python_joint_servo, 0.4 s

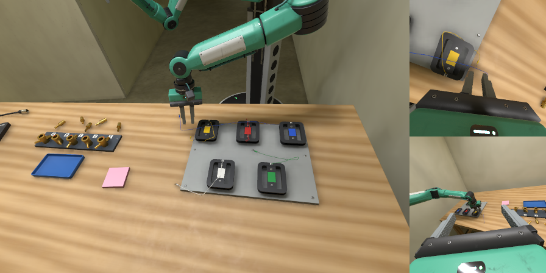R joints 25 29 7 114 -85 77 -26, 575 -233 405, 40 90 -15, 90 -42 -15, 110. L joints 73 34 -94 78 -112 70 -79, 703 231 68, 18 6 -98, 78 -62 10, 20. Torso joints 716. Camera 1005 723 586, -40 -55 -74, -71 70 -13
right.servo_j([0.437, 0.509, 0.128, 1.993, -1.482, 1.340, -0.455])
right.gripper.move(0.110)
left.servo_j([1.280, 0.594, -1.633, 1.355, -1.955, 1.222, -1.385])
left.gripper.move(0.020)
torso.move(0.716)

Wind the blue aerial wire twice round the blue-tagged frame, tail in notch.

right.servo_j([0.435, 0.508, 0.128, 1.993, -1.482, 1.340, -0.457])
left.servo_j([1.351, 0.602, -1.763, 1.393, -1.952, 1.168, -2.156])
